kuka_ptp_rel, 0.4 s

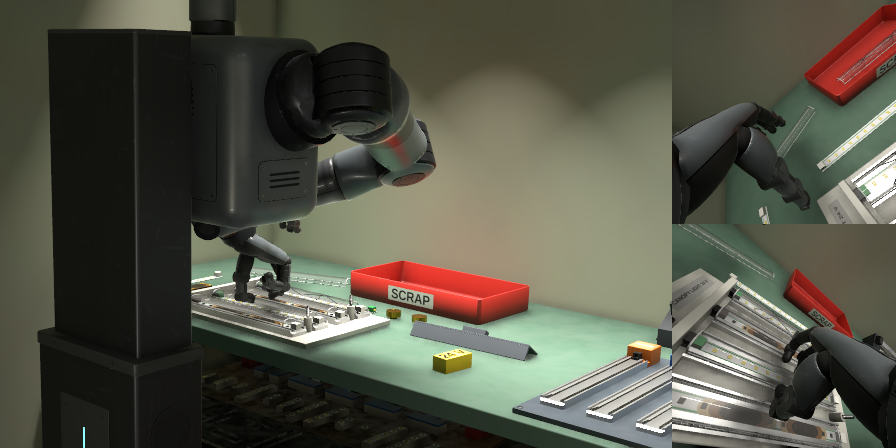R joints 76 -4 -101 96 44 -99 135, 351 194 896, -2 -5 -100, 97 -24 -1, 20, tips 17 21 107, 26 71 109, 6 43 74, -13 41 65. L joints 4 30 6 116 32 -82 4, 540 362 985, 1 -1 -100, -99 11 -1, 96, tips 17 13 122, 29 -106 123, 6 -107 125, -18 -107 121. Torso joints 736. Base. Camera -890 -1034 1331, 75 64 -16, 65 -76 2

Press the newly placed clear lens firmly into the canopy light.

R: PTP_REL {A1 1.55, A2 2.36, A3 -3.24, A4 3.02, A5 -8.55, A6 1.45, A7 -0.80}
R: GRIP(19.3)
R: SET_thumb({thumb_x 0.0, thumb_y 0.9, thumb_z -0.5})
R: SET_ring({ring_x 0.1, ring_y -0.8, ring_z 1.0})
